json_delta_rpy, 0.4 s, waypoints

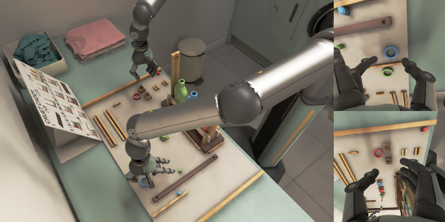R 629 -96 153, 1 1 -100, -86 -50 -1, 49, tips 0 -34 145, 23 32 147, 0 33 146, -23 33 146. L 637 361 66, -1 0 -100, 96 28 -1, 55, tips 0 38 145, 23 -103 129, 0 -35 146, -23 -99 132. Base. Camera 569 719 949, -3 -60 -80, -100 7 -1

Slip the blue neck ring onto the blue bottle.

{"right": {"position": {"x": 0.0, "y": -0.4, "z": -0.5}, "rotation": {"roll": 0.0, "pitch": 0.2, "yaw": 0.0}, "thumb": {"thumb_x": 0.0, "thumb_y": -0.4, "thumb_z": -0.4}, "index": {"index_x": 0.0, "index_y": -0.1, "index_z": 0.1}, "middle": {"middle_x": 0.0, "middle_y": 0.9, "middle_z": 0.0}, "ring": {"ring_x": 0.0, "ring_y": 0.3, "ring_z": 0.0}}, "left": {"position": {"x": 4.3, "y": 2.0, "z": -29.2}, "rotation": {"roll": 0.0, "pitch": 0.0, "yaw": 0.3}, "grip": 0.35, "thumb": {"thumb_x": 0.0, "thumb_y": -6.5, "thumb_z": -1.0}, "index": {"index_x": 0.0, "index_y": 1.0, "index_z": 1.0}, "middle": {"middle_x": 0.0, "middle_y": 8.5, "middle_z": -1.0}, "ring": {"ring_x": 0.0, "ring_y": -3.2, "ring_z": -3.2}}, "base": {"forward": 0.1, "left": 0.2, "turn_left": 0.0}}
